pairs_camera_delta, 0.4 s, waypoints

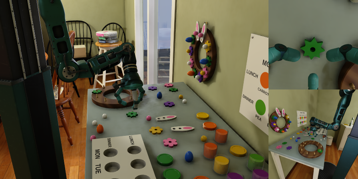R -10 74 1105, 1 93 37, -27 -35 90, 47, tips 0 -32 137, 27 16 137, -27 16 137. Base. Camera 521, -2 -93 -37

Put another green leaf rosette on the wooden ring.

position x=+0 y=+44 z=+19 rotation rx=+0.5 ry=+0.3 rz=-0.5 grip=+4 thumb thumb_x=+0 thumb_y=-2 thumb_z=+2 index index_x=+2 index_y=+1 index_z=+2 middle middle_x=-2 middle_y=+1 middle_z=+2 | base forward=+0 left=+0 turn_left=+0.0
